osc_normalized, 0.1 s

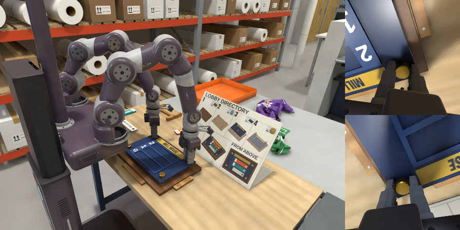R 338 -331 64, 0 0 -100, 25 97 0, 24. L 338 -76 66, 0 0 -100, 51 86 0, 24. Base. Camera -257 -897 714, 58 67 -47, 76 -65 2

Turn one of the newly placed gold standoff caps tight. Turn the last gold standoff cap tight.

[0.000, 0.000, 0.000, 0.000, 0.000, 0.000, 1.00, 0.002, -0.001, 0.003, 0.000, 0.000, -0.005, 1.00, 0.000, 0.000, 0.000]
